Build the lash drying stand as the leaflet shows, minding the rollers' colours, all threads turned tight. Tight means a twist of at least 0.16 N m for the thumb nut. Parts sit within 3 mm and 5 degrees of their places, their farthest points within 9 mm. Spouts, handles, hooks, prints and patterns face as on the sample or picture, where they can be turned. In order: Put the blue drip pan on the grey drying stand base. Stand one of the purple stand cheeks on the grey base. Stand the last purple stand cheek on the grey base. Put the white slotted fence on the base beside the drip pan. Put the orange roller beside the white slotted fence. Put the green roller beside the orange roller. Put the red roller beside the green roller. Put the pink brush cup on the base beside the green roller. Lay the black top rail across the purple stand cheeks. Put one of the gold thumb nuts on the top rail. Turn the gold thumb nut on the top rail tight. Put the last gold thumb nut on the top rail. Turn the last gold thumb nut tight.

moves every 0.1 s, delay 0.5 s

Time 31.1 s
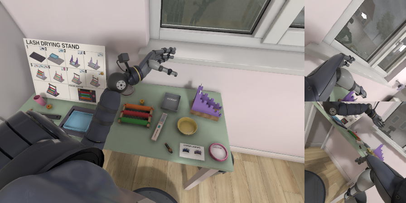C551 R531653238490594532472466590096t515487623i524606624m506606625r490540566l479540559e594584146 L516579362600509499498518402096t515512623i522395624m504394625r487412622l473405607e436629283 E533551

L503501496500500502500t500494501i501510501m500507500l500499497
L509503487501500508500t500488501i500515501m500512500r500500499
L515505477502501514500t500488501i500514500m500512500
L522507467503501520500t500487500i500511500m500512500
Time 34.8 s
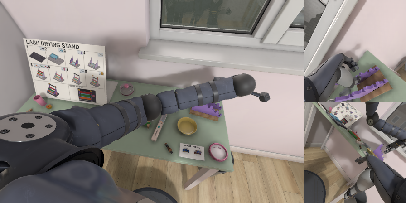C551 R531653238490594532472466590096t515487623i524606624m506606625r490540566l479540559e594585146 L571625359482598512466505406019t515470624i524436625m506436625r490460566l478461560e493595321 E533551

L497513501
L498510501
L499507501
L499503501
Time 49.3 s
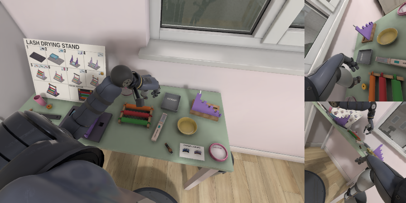C551 R531653238490594532472466590096t515487623i524606624m506606625r490540566l479540559e593585146 L496622358494597522413505452020t515471625i524436625m506435625r490460566l479461560e418616300 E533551

L551498487500486499500e551496502
L550498484500486499500e543488510
L550498484500486500500e538480517
L549499484500486500500e542479512
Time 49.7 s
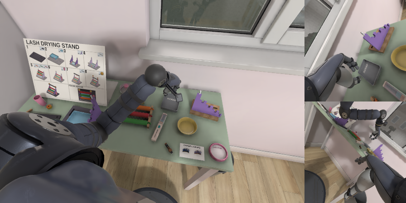C551 R531653238490594532472466590096t515487623i524606624m506606625r490540566l479540559e593585146 L519622362489597519427505432020t515471625i524436625m506435625r490460566l479461560e443620308 E533551

L549499484500486499500e548483499
L549500483499486499500e549481494
L545501484499488499500e541476500
L527509491500493500500e520483506
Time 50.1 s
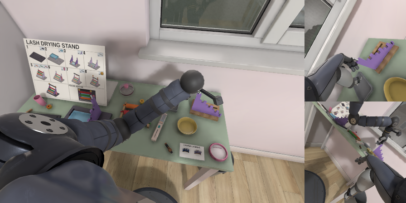C551 R531653238490594532472466590096t515487623i524606624m506606625r490540566l479540559e593585147 L541621356485597517443505418020t515471625i524436625m506435625r490460566l479461560e466618310 E533551

L507516498e501494507
L498512501e494500504
L498503501500500499500e497500502
hold
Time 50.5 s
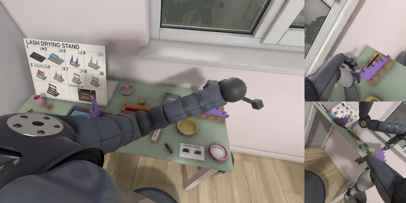C551 R531653238490594532472466590096t515487623i524606624m506606625r490540566l479540559e593585146 L563621349482598512462505408020t515471625i524436625m506435625r490460566l479461560e486609312 E533551

hold
hold
hold
L502488499e503492506
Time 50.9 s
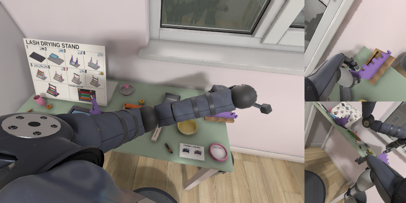C551 R531653238490594532472466590096t515487623i524606624m506606625r490540566l479540559e594585146 L567626347481598512466505406020t515471625i524436625m506435625r490460566l479461560e491604314 E533551

L506477498500498500500e509481512
L519474495499493500500e524468511
L533480492499488500500e538459503
L539497491500486500500e542460493
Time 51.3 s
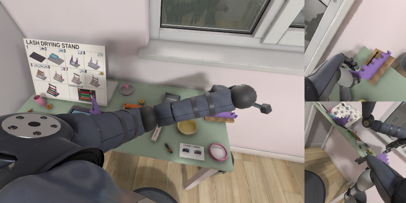C551 R531653238490594532472466590096t515487623i524606624m506606625r490540566l479540559e593584146 L567625348482598512466505406020t515471625i524436625m506435625r490460566l479461560e490604314 E533551

L536517492500487500500e538467485
L522524496500491500500e523480487
L508521499500496499500e508493495
L500513500
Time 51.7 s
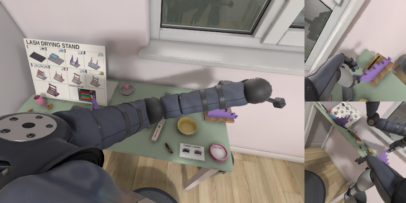C551 R531653238490594532472466590096t515487623i524606624m506606625r490540566l479540559e594585146 L573617346481598510473505404020t515471625i524436625m506435625r490460566l479461560e496596318 E533551

hold
hold
hold
hold
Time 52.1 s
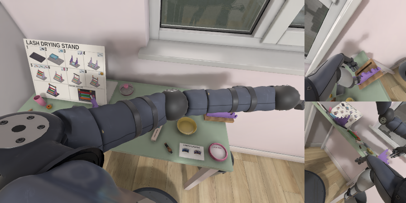C551 R531653238490594532472466590096t515487623i524606624m506606625r490540566l479540559e593585147 L585622343479598507488505401020t515471625i524436625m506435625r490460566l479461560e510582314 E533551

hold
L498506501
L497512501e497501503
L496516501e497500504
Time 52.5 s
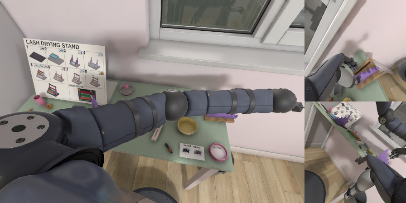C551 R531653238490594532472466590096t515487623i524606624m506606625r490540566l479540559e594584146 L585625343480598507489505401020t515471625i524436625m506435625r490460566l479461560e511582313 E533551

L496517501e497500504
L496516501e496501504
L497513502e498501502
L498509501e500501501
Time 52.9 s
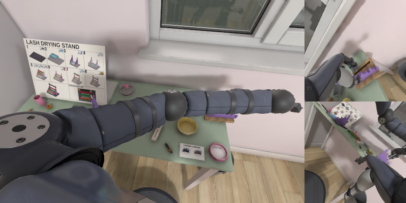C551 R531653238490594532472466590096t515487623i524606624m506606625r490540566l479540559e594584146 L585627343480598507489505401020t515471625i524436625m506435625r490460566l479461560e511583313 E533551

L498506500e500499502
L499503500
hold
hold
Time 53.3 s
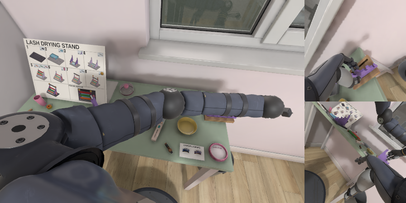C551 R531653238490594532472466590096t515487623i524606624m506606625r490540566l479540559e593585146 L583634344480598507489505401020t515471625i524436625m506435625r490460566l479461560e509583315 E533551

hold
Lt500494500i500504500m500505500
hold
Li500505500m500505500
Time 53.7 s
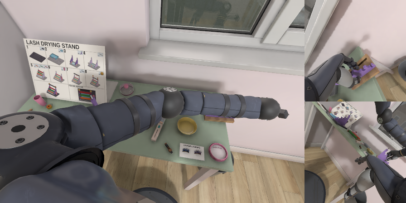C551 R531653238490594532472466590096t515487623i524606624m506606625r490540566l479540559e593585146 L583636344480598507489505401020t515471625i524436625m506435625r490460566l479461560e509583316 E533551

Lt500495500i500505500m500505500
Lt500495500i500505500m500505500
Lt500495500i500505500m500506500
Lt500498499i500501499m500501499
Lt501491496i499503498m500504497r500500499l500500499
Lt502483493i498506497m500506496r500500497l500500497
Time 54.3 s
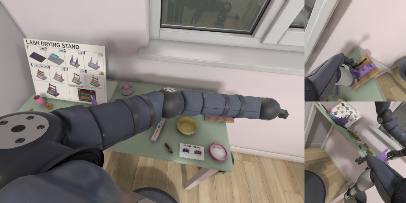C551 R531653238490594532472466590096t515487623i524606624m506606625r490540566l479540559e593585146 L583636344480598507489505401011t515466625i524440625m506440626r490460566l479461560e509583316 E533551

Lt502479492i498509497m500509496l501500497
Lt502481493m499509496r500500497
Lr500500497l501499497
Lm499510495
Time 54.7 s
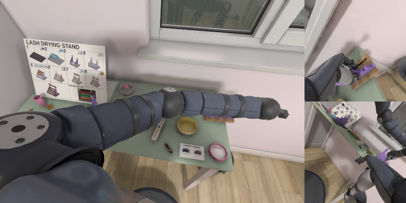C551 R531653238490594532472466590096t515487623i524606624m506606625r490540566l479540559e593585146 L583636344480598507489505401005t515464625i524444626m506444626r490460566l479461560e509583316 E533551

Lr500500497l500500498
Lr500500497l500500498
L500496500
L500490500r500499497l500499498e501490506
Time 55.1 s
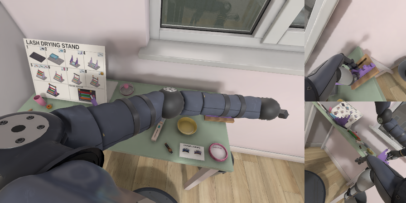C551 R531653238490594532472466590096t515487623i524606624m506606625r490540566l479540559e593585146 L583636344480598507489505401003t515461624i524444625m507444625r490460563l479461557e509583316 E533551

L495483501500501500500e495484515
L486476502500503500500e485481526
L473475505500506500500r499499499l500499499e471479536
L460478507500510501500e455483541
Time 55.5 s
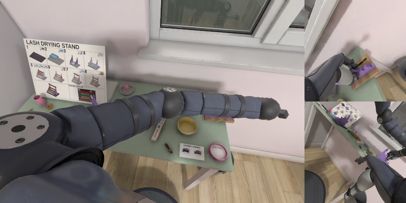C551 R531653238490594532472466590096t515487623i524606624m506606625r490540566l479540559e593585146 L583636344480598507489505401003t515462624i524444625m506444625r490460559l479461553e509583316 E533551

L452480508499512501500
L449481508499512501500i498509496r500498499l500499500
L450480508500512500500
L451480508500513500500e443488522
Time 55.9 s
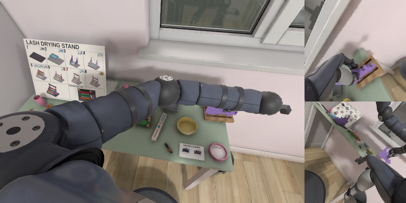C551 R531653238490594532472466590096t515487623i524606624m506606625r490540566l479540559e593584147 L579628345481598508485505401003t515462624i524444625m506444625r491459557l479460552e505577322 E533551

L451480508499513501500e440486518
L450481508499512501500e441486512
L451480508500512500500e438486507
L451480508500512500500e438491500
